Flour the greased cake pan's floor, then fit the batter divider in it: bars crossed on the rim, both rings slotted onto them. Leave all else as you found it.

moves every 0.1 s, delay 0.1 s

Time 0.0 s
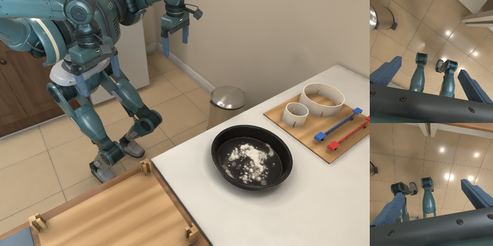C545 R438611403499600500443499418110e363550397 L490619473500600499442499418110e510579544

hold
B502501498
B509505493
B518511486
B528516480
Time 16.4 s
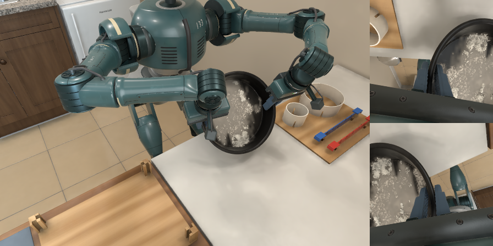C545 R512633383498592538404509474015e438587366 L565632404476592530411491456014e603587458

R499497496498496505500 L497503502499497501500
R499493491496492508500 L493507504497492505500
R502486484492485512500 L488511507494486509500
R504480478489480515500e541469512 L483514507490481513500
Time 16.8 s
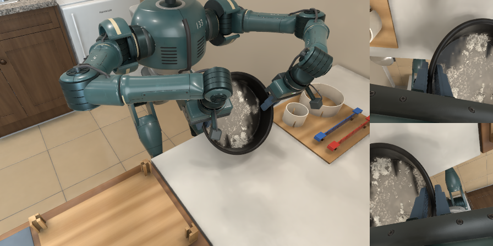C545 R512631380490593535405502467015e442586366 L563634405468592525415484450014e605589461

R508473475485477517500e547454522 L479514505487478514500
R512468474482476516500e547450530 L478511501484477513500
R516465475479476513500e542450537 L479506494482477510500
R518462477477476510500e534453541 L481502489480477507500
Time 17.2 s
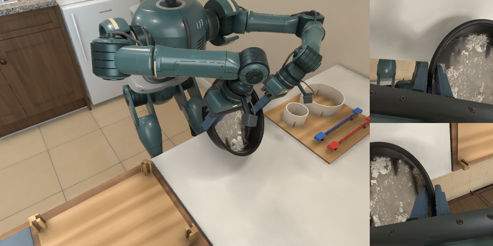C545 R515620369463592508423474442015e459571374 L555639406448585491440456433014e613596477

R519458481475477506500e522461537 L485497483478478504500
R520456484473478503500e511468532 L490493478477479501500
R518455488472481499500e499471526 L496488474476482497500
R515455492472483495500e490471523 L502484472476485494500
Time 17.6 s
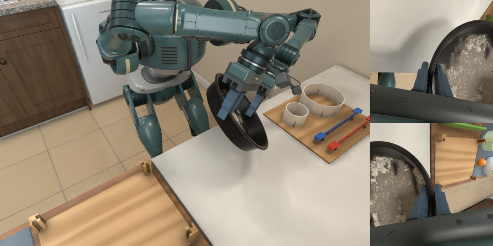C545 R523603361461585465445448435015e470555388 L550637399452570448464430439014e616600491

R510455497471487490500e480470521 L510477470476488490500
R506455500471490486500e473472520 L516472469475490486500
R501459504472494483500e469475518 L521467469476493482500
R496464507474497480500 L524464471478496479500
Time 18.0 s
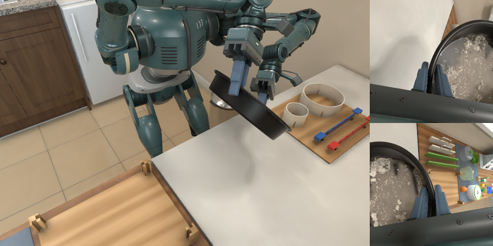C545 R526583360485566426443433452015e460541398 L555626385473547416457416467014e616600491

R491472509477501477500e470486509 L527460475480499475500
R488478511479503475500 L528457479482501473500
R487486511482504473500 L528455482484501472500
R488491511484504472500 L527453487486501471500e498479502
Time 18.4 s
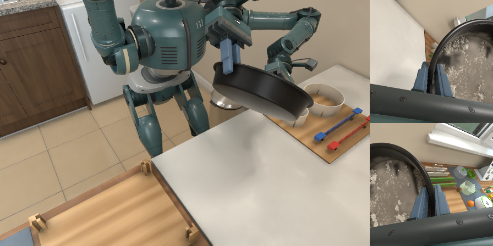C545 R522574364504542409420447472014e447536401 L565609376484528405428432492014e616597491

R490498508488504470500 L524452493489499470500e497474503
R491503504492503469500 L521450497492497469500e496471503
R495508500496500469500 L518450503495494469500e495470504
R500511496499497469500 L515451507498491469500
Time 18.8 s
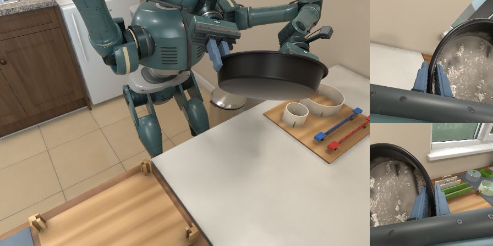C545 R519574366517527405405479477014e442536401 L573591374492521402407464500014e615588492

R506514493503494470500 L512453511502488471500
R511516491507492471500 L509456513506486472500
R516518491511489473500 L505459514509484473500
R519520493514488475500 L502464513512483475500
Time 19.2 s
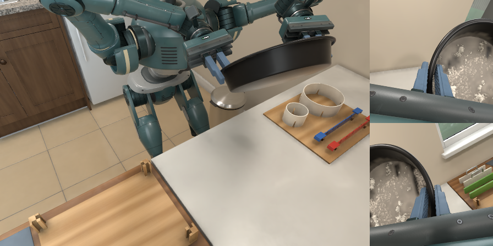C545 R524581363542520411411528464014e434545389 L577570380520525405402512483014e609570492

R522523496518487478500 L499470511516483477500e471453485
R524525500521486481500 L498476510519483480500
R523527505523486484500e488531478 L496484507521483483500
R522530510526487487500e491529481 L495492504524484486500
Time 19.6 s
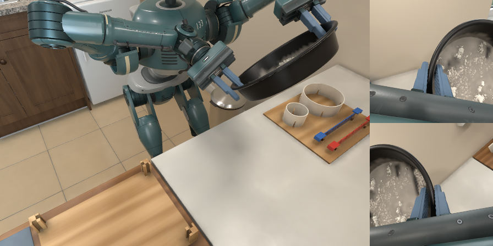C545 R532590363563524427430560460014e429556381 L577561384545538419414543472014e600556487

R518534517528488491500e492525485 L496502501526485489500
R513537522530489495500e492522489 L496511500528487493500
R506539527531489500500e491519492 L497523499529488497500
R500542530531490504500e490513495 L497533498530489501500
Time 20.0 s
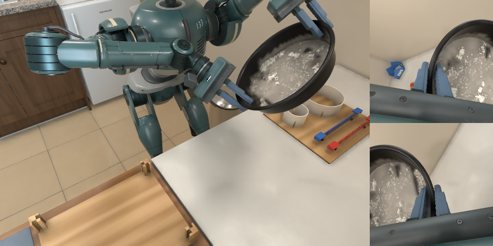C545 R539607372580542457446582481014e425571373 L576564384565560454427565481014e582544471

R493543532530490508500e490507499 L498543499530490505500e478505464
R487543532529490512500e490502502 L498550502528490509500e481508468
R481539529527490516500e490502501 L497555505526490513500e485510472
R476536526525490519500e491510498 L496559508524489516500e494517473
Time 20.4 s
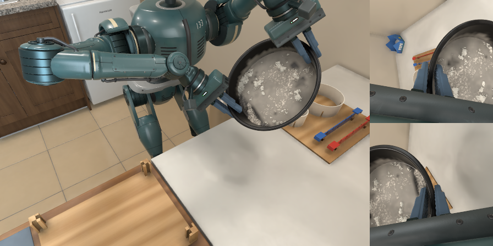C545 R534624385577564491437577507014e420574372 L575584385560579492420560496014e574547458

R473530519521488521500e494515496 L496561512521488519500e506525476
R471525514518486524500e499515495 L495562515519486522500e515532479
R471518507514483525500e507510495 L493559519515483524500e523533487
R472511500511481526500e517504494 L491555521511482524500e529531496
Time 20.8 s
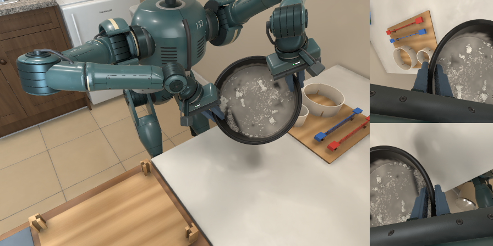C545 R524634390557580520418556513014e419579371 L574605390537590522408539494014e576555451

R476502490504479525500e526495495 L489547521503480524500e534526509
R483494481496478523500e534486497 L488537519496479522500
R490485472488477520500e538479501 L488526515489479518500
R497478466482477517500e539475504 L488517509483479514500e537514538
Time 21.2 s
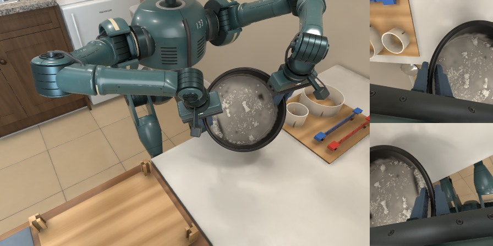C545 R515633383518593532404524484014e431577369 L570624399495597525407504464014e594566458

R502473464477477514500e537471509 L487512505479478511500
R506470465475478512500e534470512 L487510501477478510500
R509466469473479511500e531467517 L486508497476480508500
R510463472472480511500e527466521 L487506493475481507500
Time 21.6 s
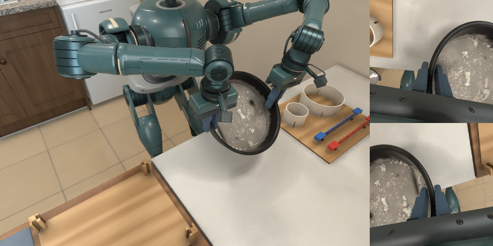C545 R516623369498600507411502455014e441569372 L565628401479597493421478442014e604570472

R511458477471481510500e523466523 L487503489473483507500
R512455481470483509500e519468524 L489501485473484506500
R512454487470486509500e516470526 L490498482473486506500
R511453492470488509500e514471528 L492496479473488505500
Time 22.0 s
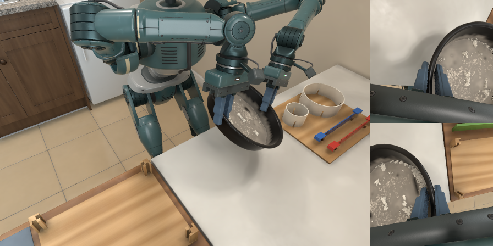C545 R521606360490594467425471440014e451556380 L560630396476583450440447441014e610574487

R511452498470490509500e512472529 L494492477473490505500
R509451502470492508500e511473530 L494489475474492506500e508527499
R508457505474494507500e509478528 L495488478478495505500e509537496
R506468506480497506500 L497489483484496504500
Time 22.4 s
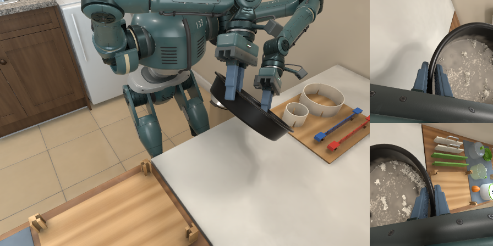C545 R526585359489570430438440450014e457544393 L556626386477552418453420463014e614585490

R503480504487499505500 L498492489491498502500
L499496495497499500500
L500499498500499499500
R499499501
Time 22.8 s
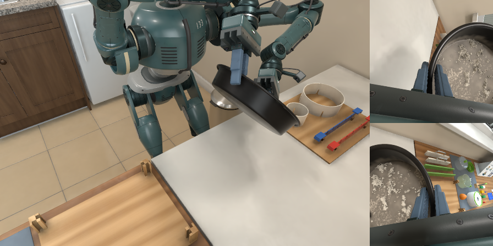C545 R527580360488563423441433455014e459542397 L556624383477544413456416469014e615590490

hold
hold
hold
hold
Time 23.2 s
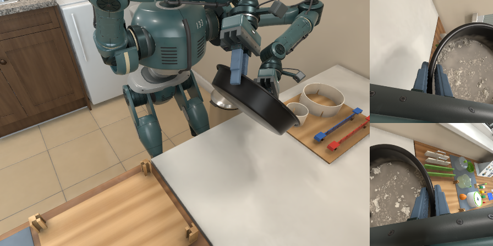C545 R527580360488563423441433455014e458542397 L556624383477543413456416470014e615590489

hold
hold
hold
hold
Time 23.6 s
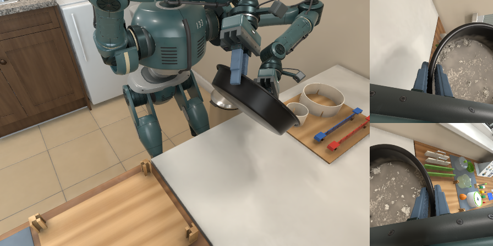C545 R527580360488563423441433455014e458542397 L556624383477543413456416470014e615590489

hold
hold
hold
hold
